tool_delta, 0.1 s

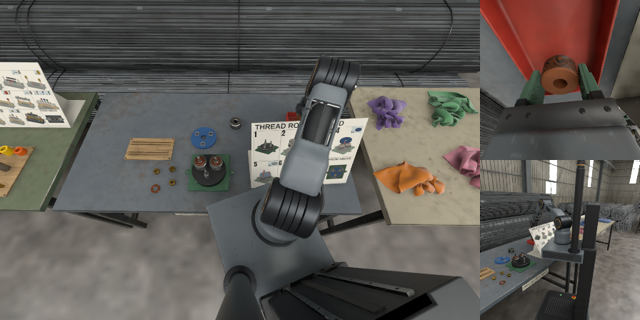R 306 738 604, 0 100 -1, 0 -1 -100, 58. Base. Head -20 63. Camera 800, 0 89 46, 100 0 0

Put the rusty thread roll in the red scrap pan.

R500501519500500500490 B500500500 E500499
